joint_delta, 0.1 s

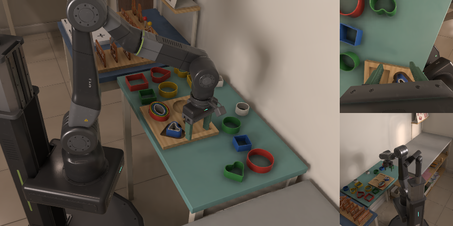R joints -19 16 97 0 68 -122, 443 64 82, 0 1 -100, -63 -78 0, 69. Torso joints 320. Base. Camera 480 -819 877, -11 76 -64, 98 18 4

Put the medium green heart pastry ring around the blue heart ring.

R549542449498508596500 B500500500
